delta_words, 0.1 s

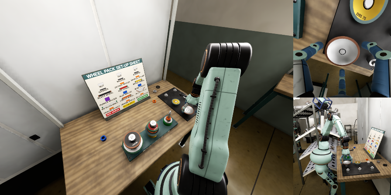R 341 616 514, 0 100 1, 86 -1 51, 108, tips 0 -61 146, 54 32 147, -54 31 147. Base. Head -36 44. Camera 1536, 0 69 72, 100 0 0

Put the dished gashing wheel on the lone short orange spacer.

R down 9 away 1 tipaway 0 close 7t500501500i496498500m504497500 B500500500
